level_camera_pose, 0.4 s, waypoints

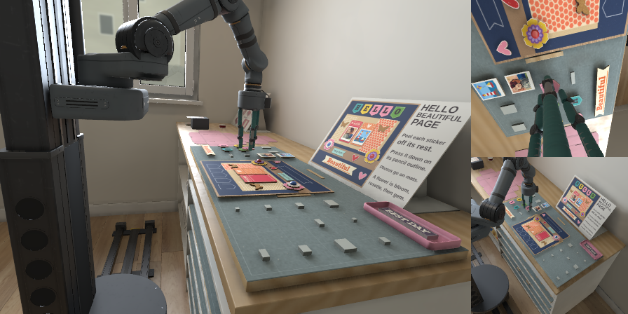R 61 189 942, 0 100 1, -69 0 -72, 41. Base. Camera 251, 2 25 97, 100 -7 0
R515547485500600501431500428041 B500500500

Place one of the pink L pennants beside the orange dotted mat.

R510544468500600501498501400035
